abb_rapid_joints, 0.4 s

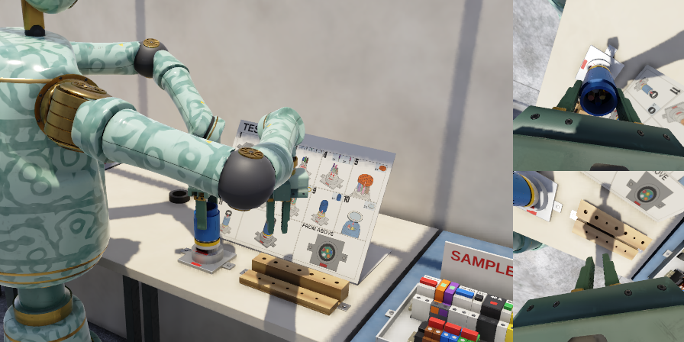R joints 74 62 -78 113 -135 108 -48, 416 -300 156, 0 0 -100, 90 -43 -1, 17. L joints 95 -9 -112 87 115 -80 69, 358 -103 109, 0 -1 -100, 75 66 0, 58. Torso joints 399. Base. Camera -263 -1272 748, 50 78 -37, 84 -53 2
T_ROB_R: MoveAbsJ [74.5,62.0,-77.7,113.2,-134.7,107.6,-48.4], vmax, fine, tool0;
T_ROB_R: g_MoveTo 16.8;
T_ROB_L: MoveAbsJ [95.4,-8.9,-112.0,86.8,114.8,-80.0,69.2], vmax, fine, tool0;
T_ROB_L: g_MoveTo 57.9;
Set_torso [399.1];
Set_base [0.0,0.0,0.0];

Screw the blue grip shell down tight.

T_ROB_R: MoveAbsJ [74.5,61.9,-77.7,113.0,-134.6,107.7,-48.5], vmax, fine, tool0;
T_ROB_L: MoveAbsJ [89.6,-7.2,-106.7,86.2,111.7,-87.7,23.1], vmax, fine, tool0;
T_ROB_L: g_MoveTo 48.4;
Set_base [0.0,-0.1,0.0];
